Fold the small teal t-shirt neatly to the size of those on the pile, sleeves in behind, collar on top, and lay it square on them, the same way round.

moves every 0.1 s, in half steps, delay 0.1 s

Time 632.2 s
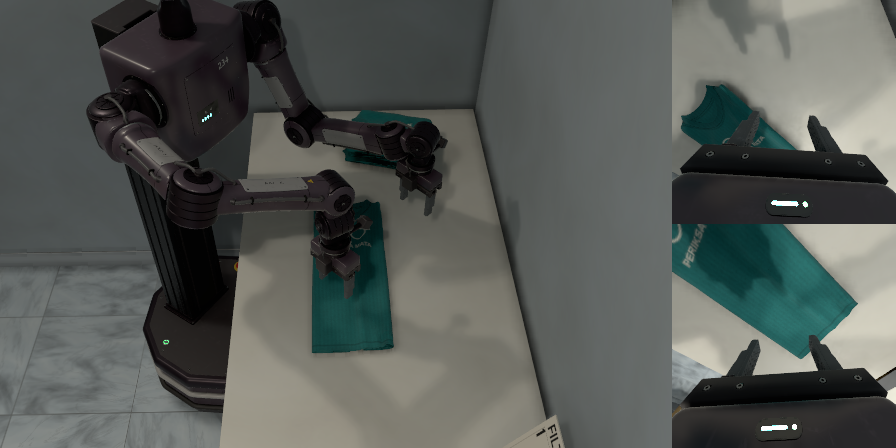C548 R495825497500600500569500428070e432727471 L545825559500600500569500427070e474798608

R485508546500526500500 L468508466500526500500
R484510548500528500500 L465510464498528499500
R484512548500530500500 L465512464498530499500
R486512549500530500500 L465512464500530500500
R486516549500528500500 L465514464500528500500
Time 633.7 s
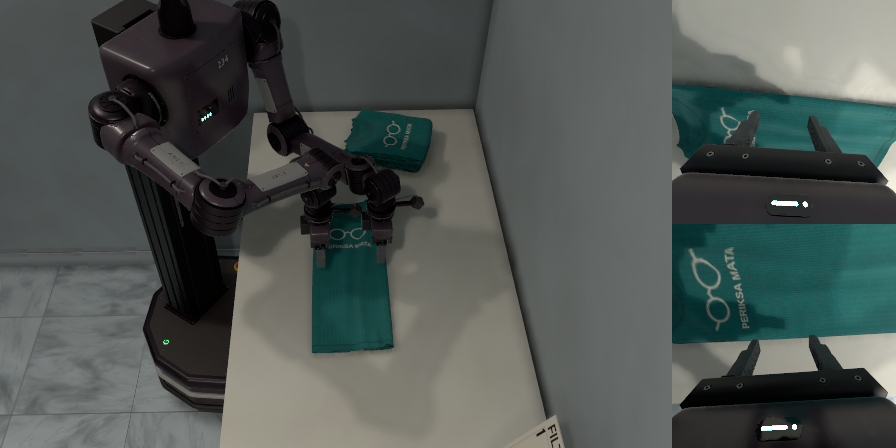C548 R485837531500600500504500400070e439742480 L522837533500600500504500400070e463799601

hold
L497498501
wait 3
L499498502
hold
hold
R497504501 L499504502
R497512501 L499512502
R497522501 L499522502
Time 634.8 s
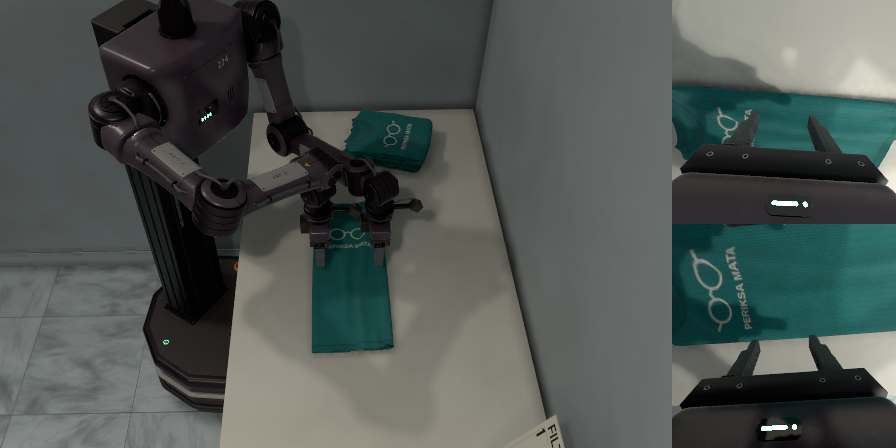C548 R485838531500600500503500400070e440743481 L521838532500600500503500400070e463799601

R498530499 L500530500
R498538499 L498536499
R497540501 L498540499
R498536499 L500538500
R498532499e502512505 L500532500
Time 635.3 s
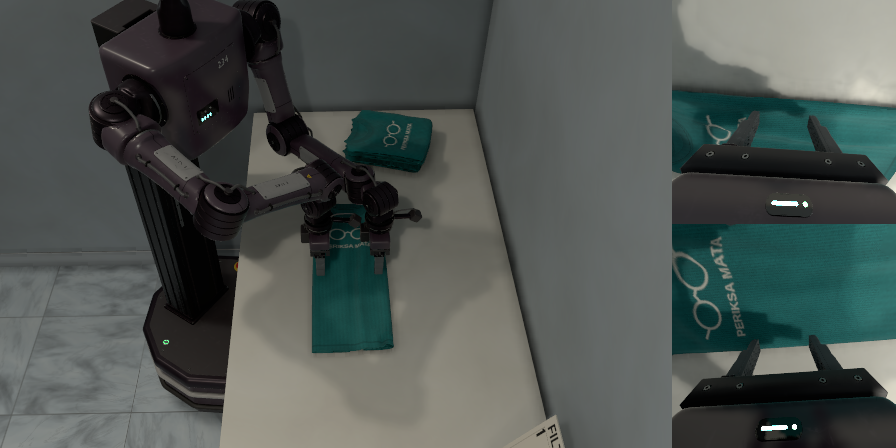C548 R485847531500600500503500400070e440748482 L521847532500600500503500400070e463800601

R497524501e504508506 L500522500
R497514501e501506503 L497514501
R497506501 L497506501
hold
hold
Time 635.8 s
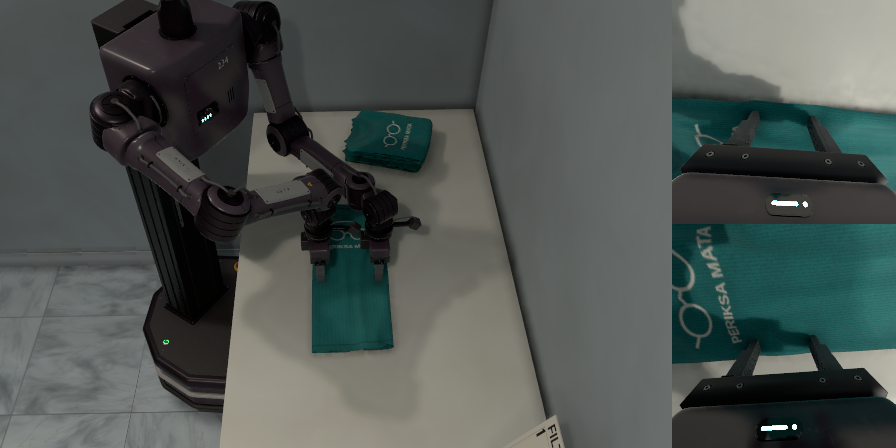C548 R485853531500600500503500400070e440750483 L521853532500600500503500400070e463801602

R498502499500500500490 L499502502500500500490
hold
R497502501 L497504501
hold
R497502501500502500497
L499504502
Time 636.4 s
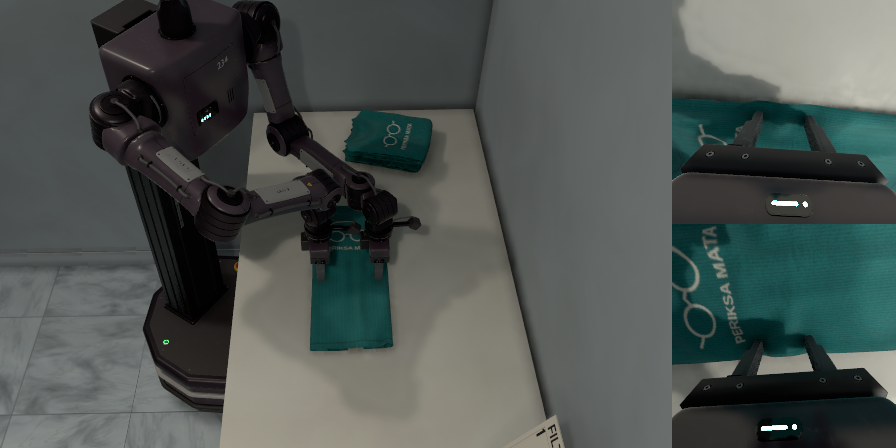C548 R485853531500600500503500400058e440750483 L521853532501600500503500400060e463800602

R498502499500500500500
R498502499500500500492 L499504502502500501490
hold
hold
hold
R497502501500500500490 L496504503500500500490
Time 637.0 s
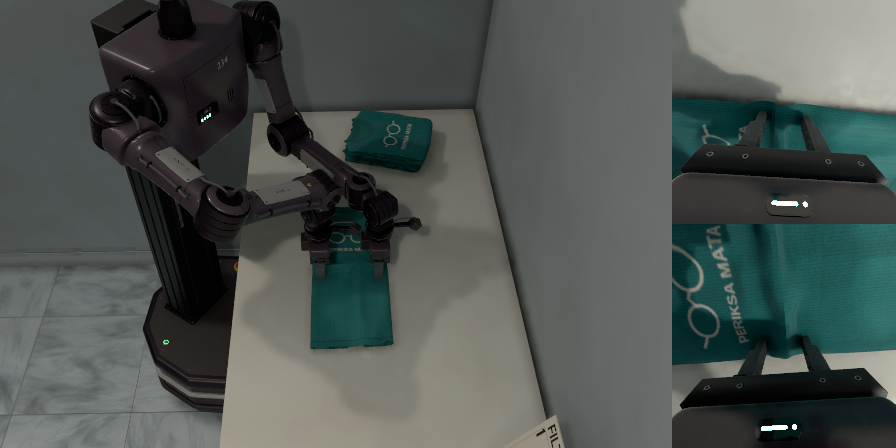C548 R485853531500600500502500400050e440750483 L521853532500600500503500400050e463800601

hold
L498504504500500500497
R497502501500500500497
hold
R497502501500500500492 L496504503500500500492
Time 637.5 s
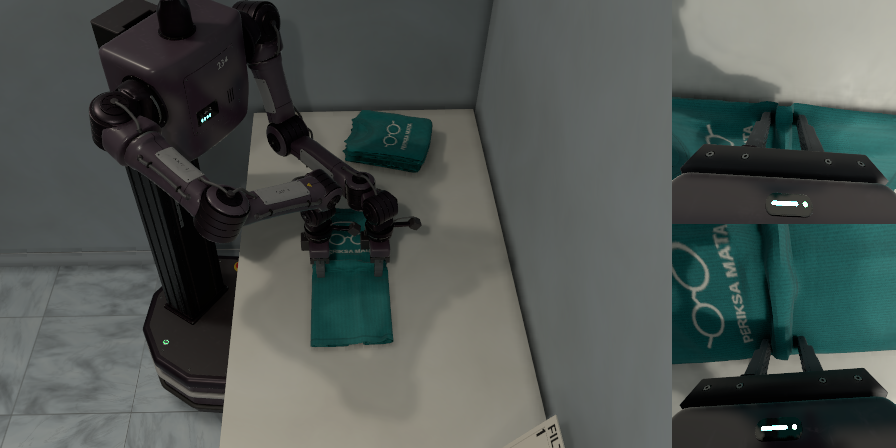C548 R485853531500600500502500400038e440750483 L521853532500600500503500400038e463800602

hold
hold
hold
R498502499499500502490 L498504504502500501490
hold
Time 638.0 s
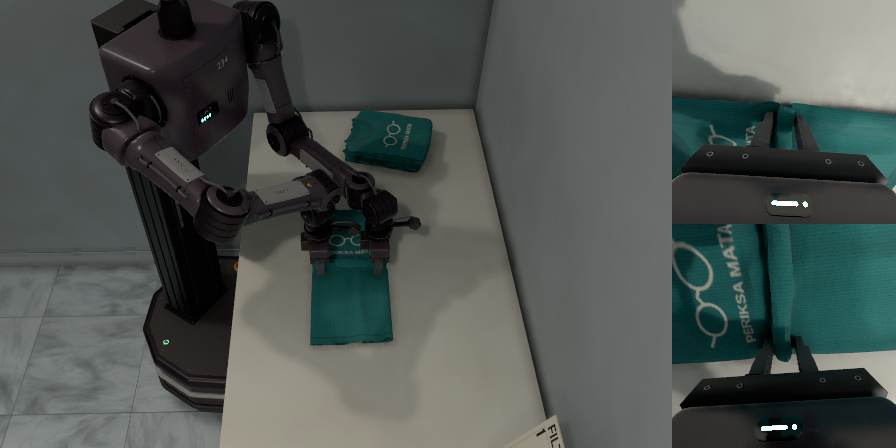C548 R485853531500600500502500400024e440750483 L521853532501600500503499400025e463801602

R497502501500500500497 L499504502500500500497
hold
hold
R497502501500500500492 L496504503502500501490
hold
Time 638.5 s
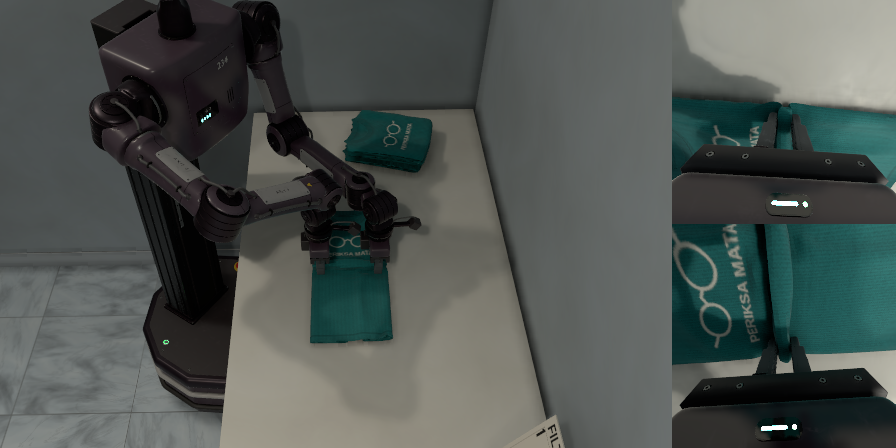C548 R485853531500600500503500400013e440750483 L521853532500600500503500400014e463800602

hold
hold
R497502501500500500494 L499504502500500500494
R497502501500500500494 L499504502500500500494
L499504502500500500495
L498504504500500500495
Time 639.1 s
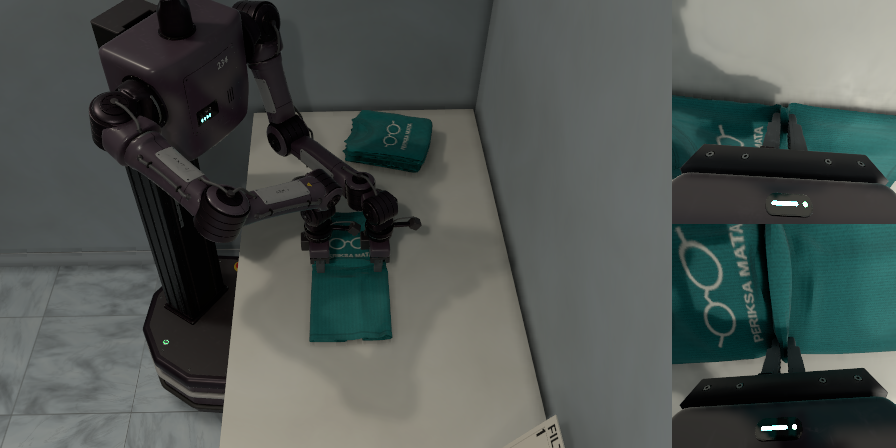C548 R485853531500600500503500400009e440750483 L521853532500600500503500400009e463800602

hold
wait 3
R497496501 L499496502
R497486501 L498488504
R497474501 L499476502
R497464501 L497464501
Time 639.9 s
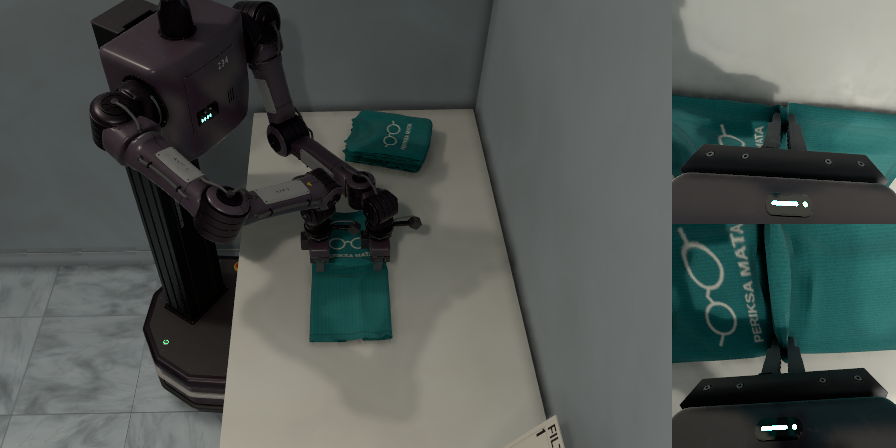C548 R485852531500600500503500400008e440750483 L521851532500600500503500400008e463801602

R497456501 L497454501
R497452501 L497450501
R497450501 L500450500
R497450501e503468495 L500452500
R497456501e507460499 L499456502
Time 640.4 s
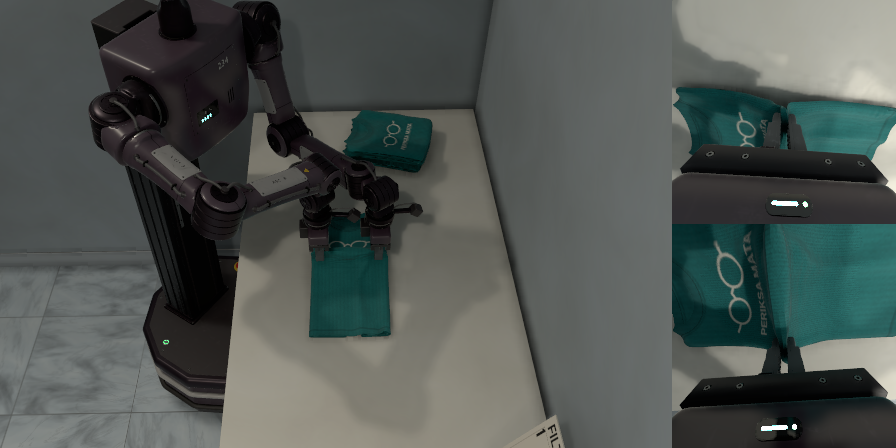C548 R485840531500600500503500400008e439744480 L521840532500600500503500400008e463800600

R497462501e505458498 L499460502
R499470502e504472500 L499470502e512496495
R497480501e502486501 L499480502e511496497
R497490501 L499488502e506496496
Le505498496
